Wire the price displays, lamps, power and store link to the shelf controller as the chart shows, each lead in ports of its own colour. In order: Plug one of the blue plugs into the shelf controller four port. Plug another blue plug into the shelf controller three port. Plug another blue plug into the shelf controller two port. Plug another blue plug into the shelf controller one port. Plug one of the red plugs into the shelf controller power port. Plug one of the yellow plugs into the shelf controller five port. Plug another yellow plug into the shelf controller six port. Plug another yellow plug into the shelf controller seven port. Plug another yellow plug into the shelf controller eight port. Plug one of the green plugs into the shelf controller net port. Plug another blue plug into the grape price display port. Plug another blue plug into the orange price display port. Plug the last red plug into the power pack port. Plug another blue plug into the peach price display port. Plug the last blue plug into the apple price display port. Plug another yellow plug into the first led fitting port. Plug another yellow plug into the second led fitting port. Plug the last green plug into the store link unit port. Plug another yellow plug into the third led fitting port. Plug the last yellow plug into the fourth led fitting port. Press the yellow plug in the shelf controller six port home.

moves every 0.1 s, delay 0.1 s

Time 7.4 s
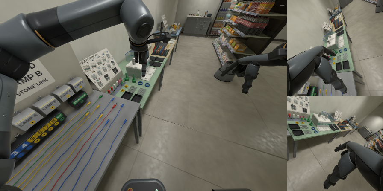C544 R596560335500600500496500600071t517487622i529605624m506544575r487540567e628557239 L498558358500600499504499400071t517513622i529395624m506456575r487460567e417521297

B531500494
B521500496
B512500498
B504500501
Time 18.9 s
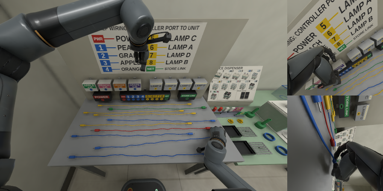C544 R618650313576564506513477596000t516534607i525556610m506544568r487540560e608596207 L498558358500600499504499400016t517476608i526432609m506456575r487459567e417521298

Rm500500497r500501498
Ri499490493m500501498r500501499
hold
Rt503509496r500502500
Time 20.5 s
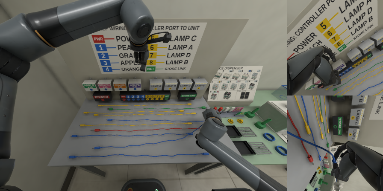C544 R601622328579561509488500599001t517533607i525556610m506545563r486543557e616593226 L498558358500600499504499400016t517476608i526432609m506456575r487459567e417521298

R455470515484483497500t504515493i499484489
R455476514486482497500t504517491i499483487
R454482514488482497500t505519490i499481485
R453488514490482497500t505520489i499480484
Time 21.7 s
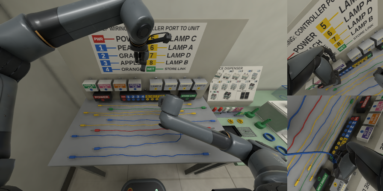C544 R537615348565556550425540552000t516533607i525556610m506545563r486543557e600597275 L498558358500600499504499400016t517476608i526432609m506456575r487459567e417521298

R450528515502481501500
R451528516502481501500
R454526516502482501500
R459525517502484501500
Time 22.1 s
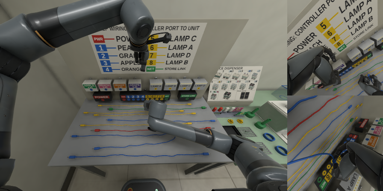C544 R515626355549555568413540530000t516533607i525556610m506545563r486543557e591600281 L498558358500600499504499400016t517476608i526432609m506456575r487459567e417521298

R468523520501487501500
R478520522501491502500
R488518524500495502500
R495515524500497501500
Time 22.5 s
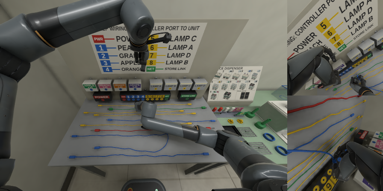C544 R499636364535553577409539514000t516533607i525556610m506545563r486543557e583601286 L498558358500600499504499400016t517476608i526432609m506456575r487459567e417521298

R499510519
R501507512
R501503506t505518491i498481486
R500501502t505514494i499485489m500501499r500500499
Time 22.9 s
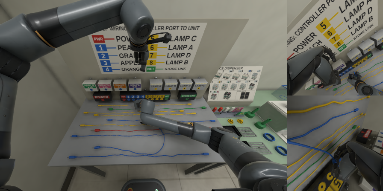C544 R498641371532554578409539511000t516533607i525556610m506545563r486543557e579600289 L498558358500600499504499400016t517476608i526432609m506456575r487459567e417521298

Rt504509496i499489492
hold
Rt503509496
hold
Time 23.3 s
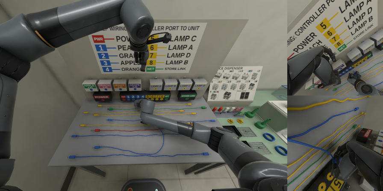C544 R497641372532554578408539511001t517533608i525556610m506546562r486543556e579600289 L498558358500600499504499400016t517476608i526432609m506456575r487459567e417521298

hold
R498499505498502500500
R497498509495503500500
R497499509t503510496m500499501
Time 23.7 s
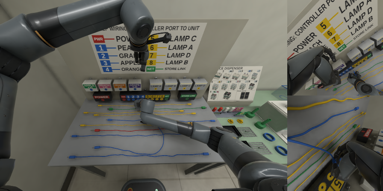C544 R497641373533554577409539512001t517533608i525555609m506546562r486543556e578600290 L498558358500600499504499400016t517476608i526432609m506456575r487459567e417521298

R499500507t502509496i499490493
R500500504
R500499504
R500499504
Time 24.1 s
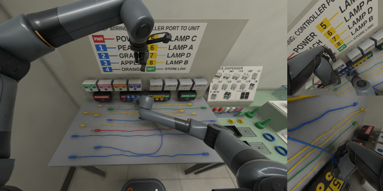C544 R497641376534557575409539512001t517533608i525555609m506545563r486543556e576599292 L498558358500600499504499400016t517476608i526432609m506456575r487459567e417521298

R500500504
R500500503
Rt503510496i499489493
Rt503513495i499487491
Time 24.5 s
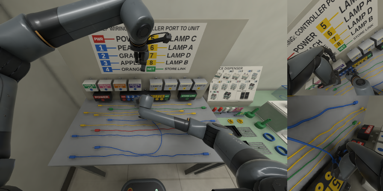C544 R496641378534557575409539512001t517532607i525555609m506545563r486543556e575599293 L498558358500600499504499400016t517476608i526432609m506456575r487459567e417521298

Rt503515494i499485490
Rt503517492i499484488
Rt504519490i499482486
Rt504521489i498480484
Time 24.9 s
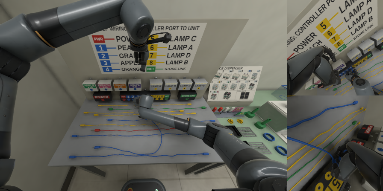C544 R496641378534557575409539512001t517532608i525555609m506545563r486543556e575599293 L498558358500600499504499400016t517476608i526432609m506456575r487459567e417521298

hold
R500500502
R500500503502499500500
R500499504504497501500
